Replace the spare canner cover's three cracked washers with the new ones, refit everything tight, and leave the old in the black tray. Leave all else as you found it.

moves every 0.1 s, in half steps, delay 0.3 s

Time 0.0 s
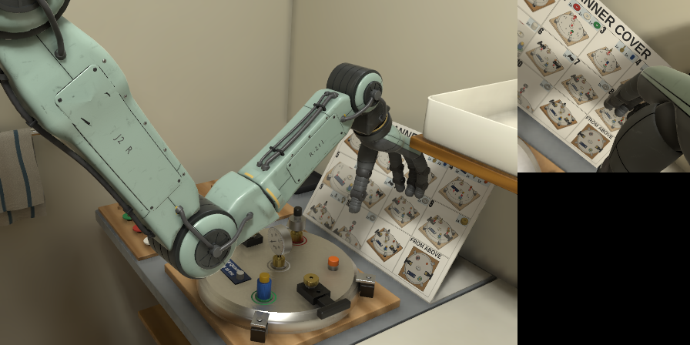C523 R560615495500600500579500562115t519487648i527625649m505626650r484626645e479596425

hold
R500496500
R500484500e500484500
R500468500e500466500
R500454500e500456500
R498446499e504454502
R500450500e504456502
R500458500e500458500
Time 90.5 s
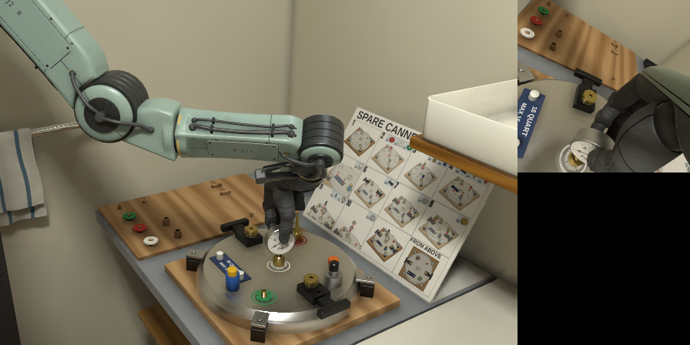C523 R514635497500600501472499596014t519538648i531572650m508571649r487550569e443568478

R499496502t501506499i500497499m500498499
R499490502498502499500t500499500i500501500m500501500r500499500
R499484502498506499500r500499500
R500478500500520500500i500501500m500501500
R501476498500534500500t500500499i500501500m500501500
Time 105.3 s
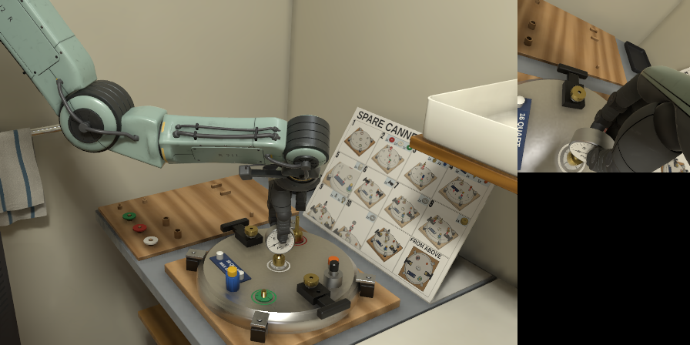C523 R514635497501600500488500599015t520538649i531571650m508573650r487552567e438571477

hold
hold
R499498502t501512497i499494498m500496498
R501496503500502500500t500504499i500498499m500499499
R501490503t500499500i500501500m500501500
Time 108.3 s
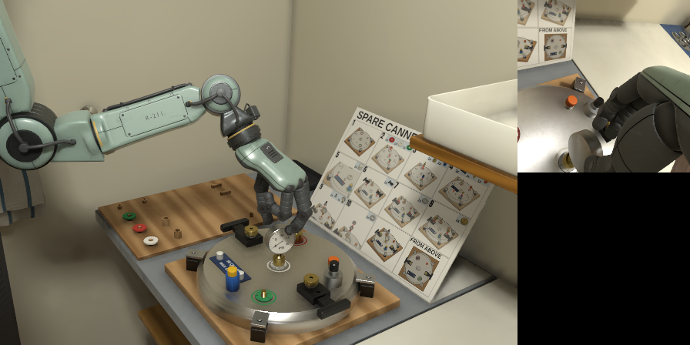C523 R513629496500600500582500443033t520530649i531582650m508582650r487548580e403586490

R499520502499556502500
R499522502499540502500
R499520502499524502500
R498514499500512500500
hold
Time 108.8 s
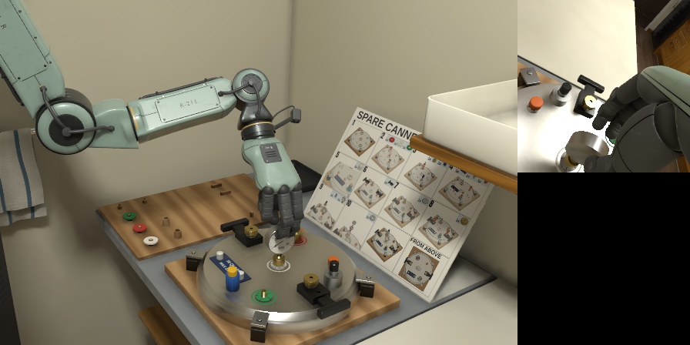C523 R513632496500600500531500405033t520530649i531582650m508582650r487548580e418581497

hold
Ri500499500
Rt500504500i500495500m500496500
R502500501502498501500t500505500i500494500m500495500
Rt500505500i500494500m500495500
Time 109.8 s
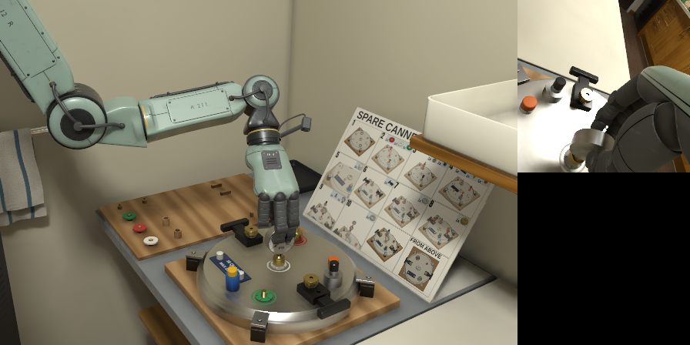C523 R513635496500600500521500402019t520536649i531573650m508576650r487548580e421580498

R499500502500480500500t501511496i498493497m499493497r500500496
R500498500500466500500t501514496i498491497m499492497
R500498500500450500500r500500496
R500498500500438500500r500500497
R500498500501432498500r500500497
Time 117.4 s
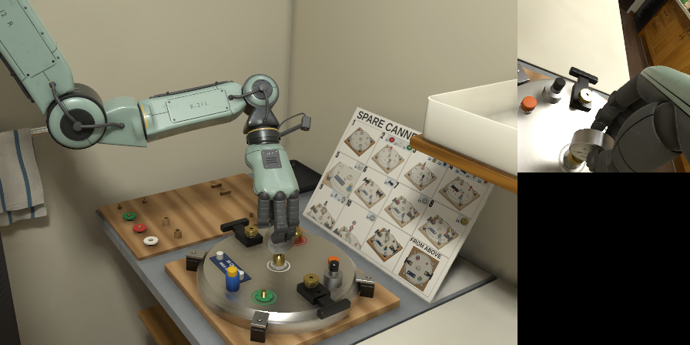C523 R513634496500600500521500402018t519537649i531573650m508576650r487548580e421580498

R500502500500472500500t501515496i498493497m500492498r500500496
R500500500500458500500t501515495i499492497m500493497
R500500500500442500500t501515495i499491497m499493497r500500496
R500500500500432500500
R500500500501430498500r500500497
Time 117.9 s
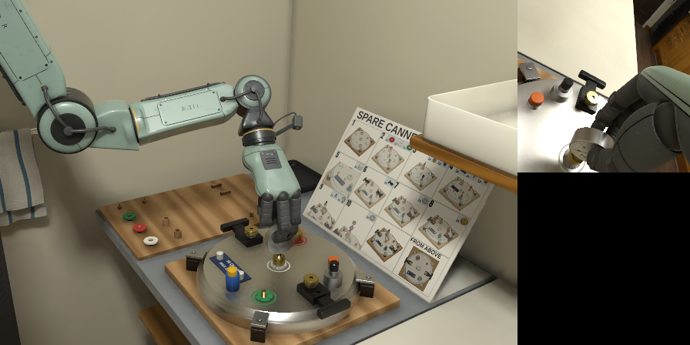C523 R513634496500600500538500407015t520539649i531573650m508574650r487548576e417582496

R500500500501430498500r500501497
R502500501500434500500
R502500501500438500500r500501497
R502500501503440499500
R502500501503442499500r500501498
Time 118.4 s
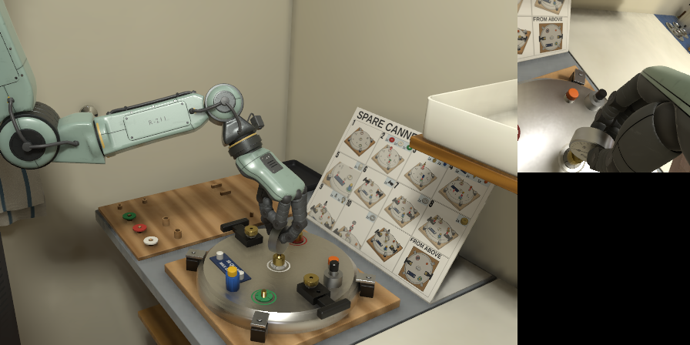C523 R513634496500600499585500448015t520539648i531573650m508574649r487549571e403586490

R502500501501444498500
R502500501500444500500t501515496r500502498
R502500501500442500500
R501500503500442500500
R501500503500442500500
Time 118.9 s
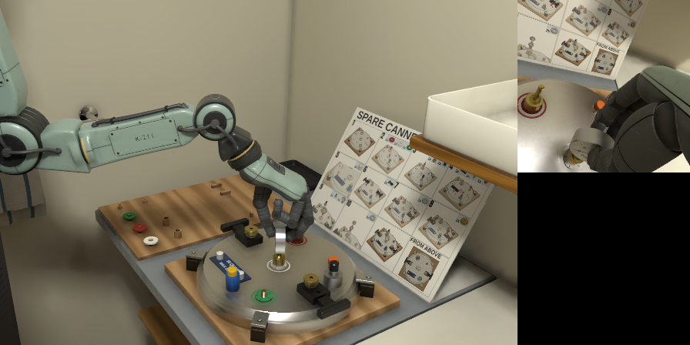C523 R514634496500600500600500496015t519539648i531572650m508574649r487550569e398587486

R501500503502442501500
R501500503502438501500
R501500503500434500500
R501500503500430500500
R501500503500424500500
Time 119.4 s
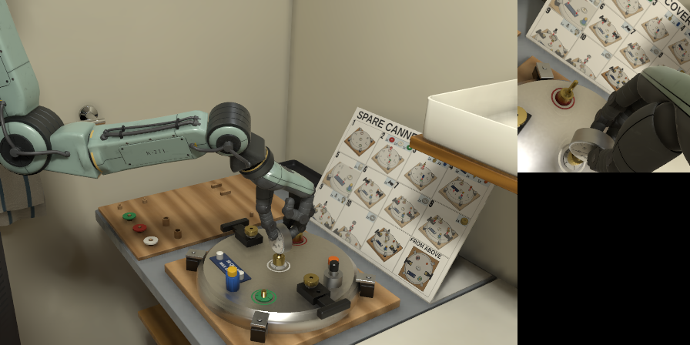C523 R514634496500600500584500554015t519539649i531572650m508574649r487552567e405586483

R501500503500420500500
R501500503499416502500
R501500503499416502500
R501500503501426503500
R499500502499440502500
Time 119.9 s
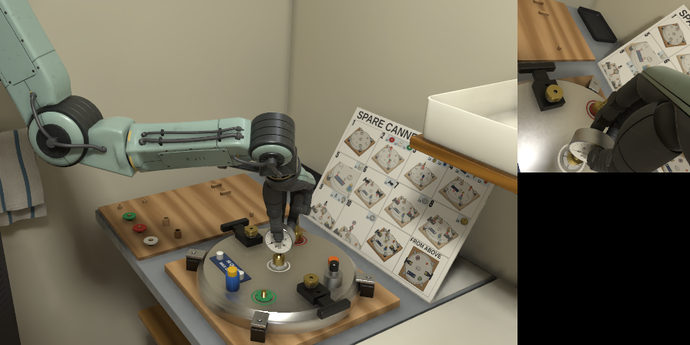C523 R514634496501600500528500596015t519539649i531572650m508573649r487552567e423580479

R499500502500458500500
R499500502500476500500
R499500502499490502500
hold
hold
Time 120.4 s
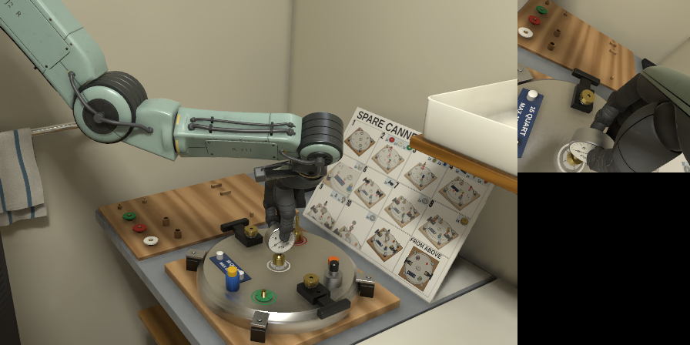C523 R514634497501600501473499596015t520538649i531572650m508573649r487552567e442569478

Rt500510497i499495498m500496498
R501498503t500502500i500499500m500499500
R501492503498504499500t500499500i500501500m500501500
R499486502498508499500
R498480499500518500500i500501500m500501500
R501476498500532500500t500500499i500502500m500502500
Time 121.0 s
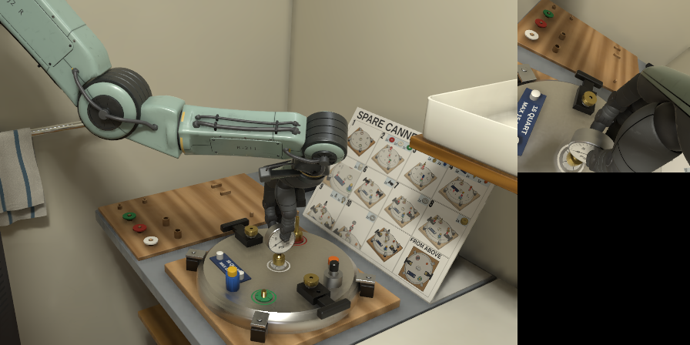C523 R514634497500600501470499595016t520537649i531572650m508573649r487552567e444567478

R501484498500554500500t500498499i500504500m500504500
R498492499500570500500t500493500i500508500m500508500r500498505
R496498498500580500500t500494500i500507500m500506500r500497507
R499500497500584500500t500497500r500497508
R499500497500582500500r500499507
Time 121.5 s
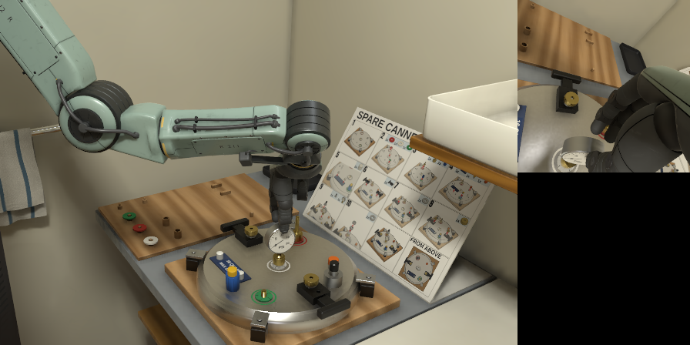C523 R515629497500600500503500600023t519534648i531576650m508577649r487552567e436573478

R499500497498580499500r500500505
R499502497498576499500r500500503
R498502499499570497500
R498502499499566497500
R498500499498562499500
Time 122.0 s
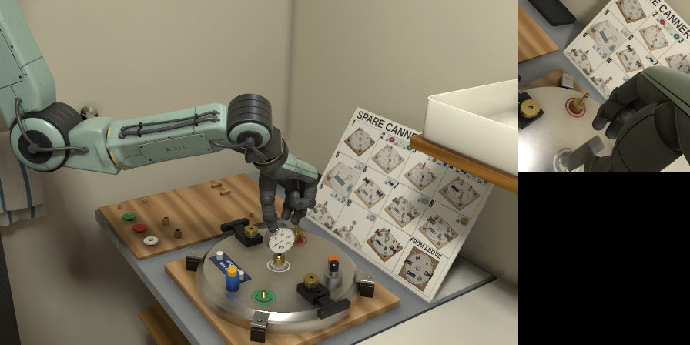C523 R514629496499600500571501570033t519530648i531582650m508582649r487549579e414583481

R498500499498560499500
R498502499498560499500
R498502499500560500500
R497500501500560500500
R499500502498560499500
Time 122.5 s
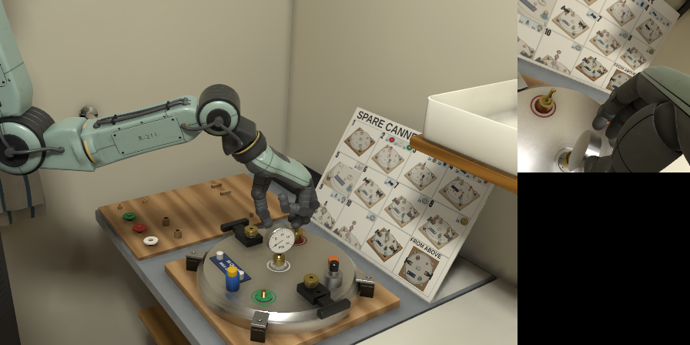C523 R514629496500600500599500516033t519530648i531582650m508582649r487548579e401587485

R500500500498560499500
R500500500499562502500
R499500502499566502500
R499500502499570502500
R499502502499572502500
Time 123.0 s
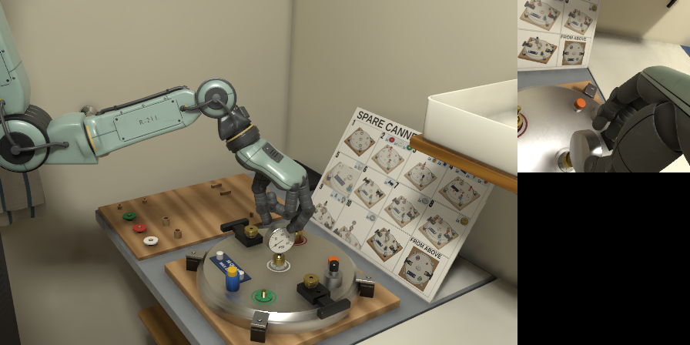C523 R513629496500600500591500460033t519530648i531582650m508582649r487548579e400587488

R498504504499574502500
R498510504499568502500
R499520502499556502500
R497524501499540502500
R498520499500524500500
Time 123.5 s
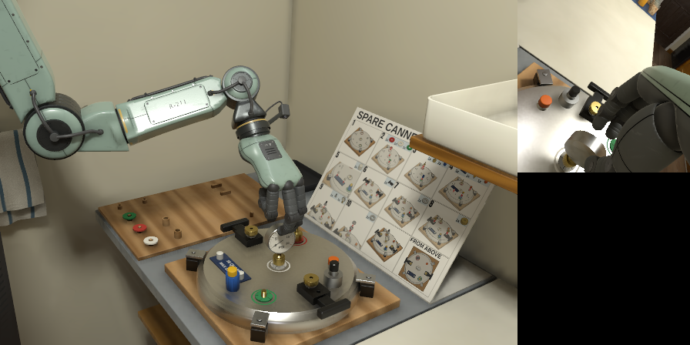C523 R513629496500600500546500411033t519530648i531582650m508582649r487548579e412584494

R500512500502512501500
hold
R500502500
hold
Rt500499500
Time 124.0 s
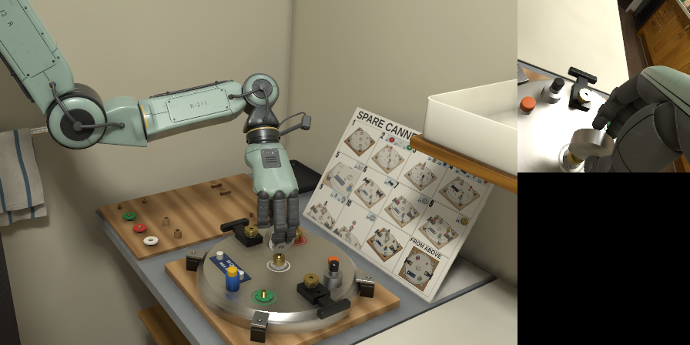C523 R513634496500600500520500402033t519530648i531582650m508582649r487548579e421580498

Rt500503500i500496500m500497500
Rt500504500i500495500m500496500
Ri500495500m500496500
R500500500500498500500t500503500i500495500m500496500
Rt500503500i500495500m500496500
R500500500500498500500t500503500i500495500m500496500
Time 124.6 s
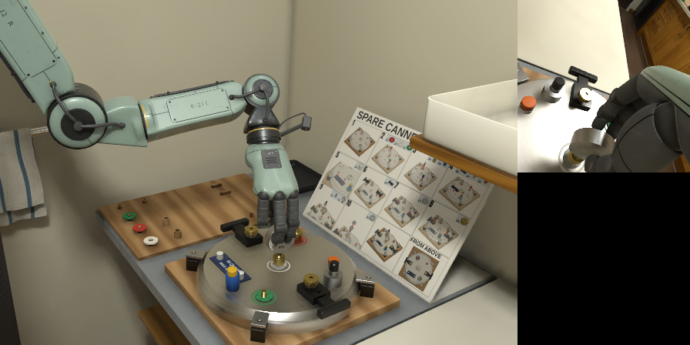C523 R513634496500600500520500402028t520532648i531579650m508580649r487548579e421580498

R499500502500496500500t500503500i500495500m500501500
R499500502500492500500t500504500i499500500
R499500502500484500500
R500500500500472500500t500501500i499495499m500498500
R500500500500458500500t500506498i499491498m500495499r500500498
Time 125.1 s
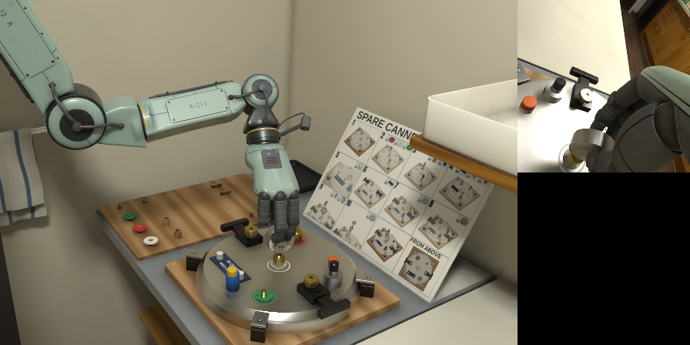C523 R513634496500600500522500403019t520537648i532573651m508576650r487548579e420580498

R498500499500442500500t500512497i499488497m500493498r500500496
R500500500501432498500t501513496
R500500500501430498500t501514496i498488497m500494498r500500496
R500500500501430498500r500500497
R500500500501432498500i498489496r500500497
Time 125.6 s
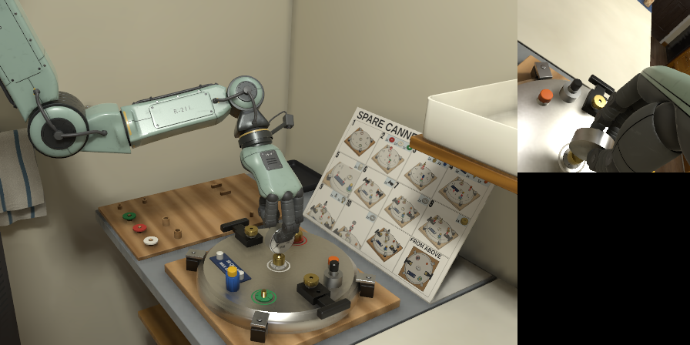C523 R513634496499600500553500415016t520539648i531572651m508574649r487548577e412584494

R500500500500438500500r500501497
R500500500500440500500
R499500502501442498500r500501497
R499500502501442498500
R500500500502444501500r500501498
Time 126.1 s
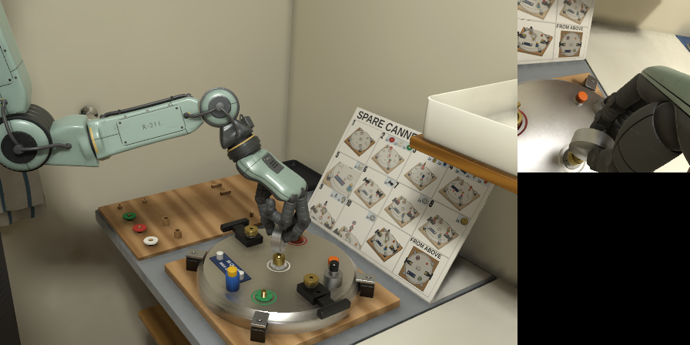C523 R514634496499600500593500463015t519539648i531572651m508574649r487549572e400587488

R500500500502444501500
R499500502500442500500t502514496r500502499
R499500502500442500500
R499500502502440501500
R499500502502436501500
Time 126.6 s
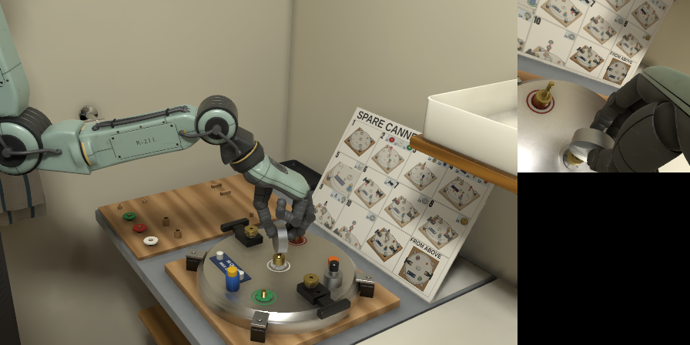C523 R514634496500600499599500512015t519539648i531572651m508574649r487550568e400587485

R499500502502434501500
R501500503502432501500
R501500503499426502500
R499500502499420502500
R499500502500414500500
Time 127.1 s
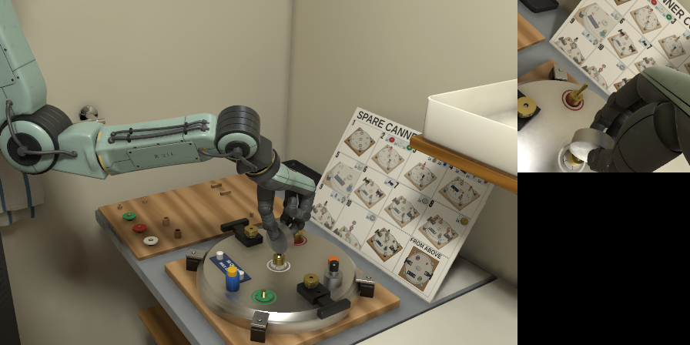C523 R514634496500600500572500569015t519539648i531571651m508574649r487552568e410584481

R499500502500416500500
R499500502499428502500
R499500502499442502500
R499500502500458500500
R499500502502474501500
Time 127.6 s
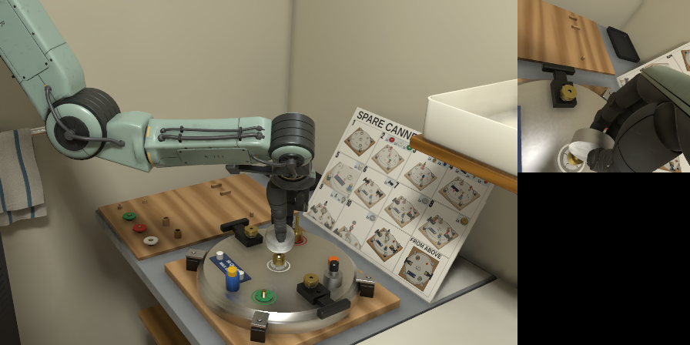C523 R514634497501600500504500600015t519538648i531571650m508574649r487552568e432575478

hold
hold
hold
R499498502t502510497i499494498m500497499
R499496502t500502500i500499500m500499500
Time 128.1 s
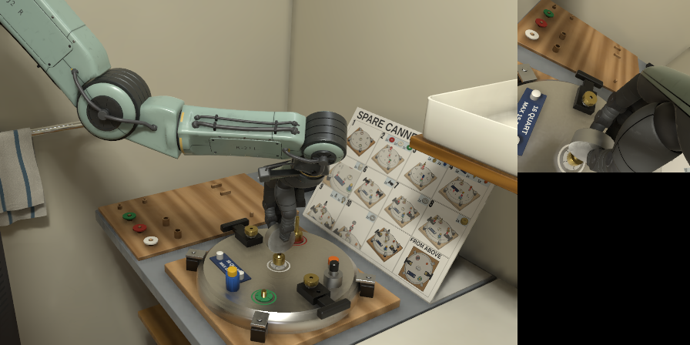C523 R514634497500600501470499595015t519538649i531571650m508573649r487552568e443567478

R501492503500502500500t500499500i500501500m500501500
R500484500500506500500
R500478500500518500500i500501500m500501500
R500476500500534500500t500500499i500502500m500502500
R501482498500554500500t500497500i500504500m500504500
R499490497500570500500t500493500i500509500m500507500r500498504
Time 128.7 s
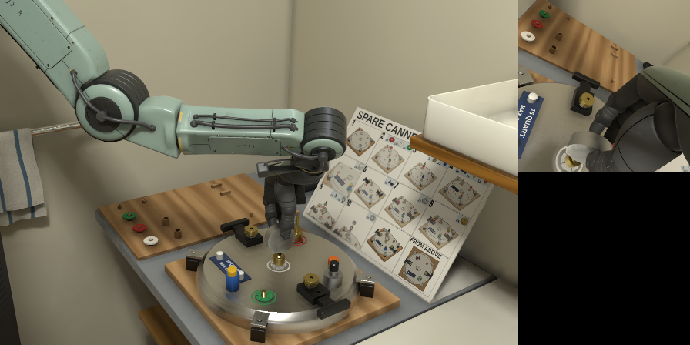C523 R514632497500600500474500596019t519536649i531572651m508575650r487552568e443568478

R499498497500580500500t500495500i500508499m500506500r500499506
R499500497500582500500m500503500r500499506
R499500497498582499500i499502500r500499506
R498500499499580497500r500498505
R498502499499576497500r500499504
